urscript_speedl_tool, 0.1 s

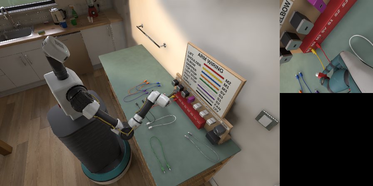R 137 893 808, -20 34 92, 56 81 -17, 1, tips 16 34 124, 17 56 126, 6 45 63, -10 43 56, -22 41 51. Base. Camera 1039, -5 72 69, 100 6 0

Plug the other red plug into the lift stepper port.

speedl(in_tool([0.028, -0.055, 0.088, 0.29, 0.40, 0.92]), a=5)
rq_move(255)
set_thumb([0.000, 0.000, 0.000])
set_index([0.000, 0.000, 0.000])
set_middle([0.000, 0.000, 0.000])
set_ring([0.000, 0.000, 0.000])
set_little([0.000, 0.000, 0.000])
set_base([0.000, 0.000, 0.00])
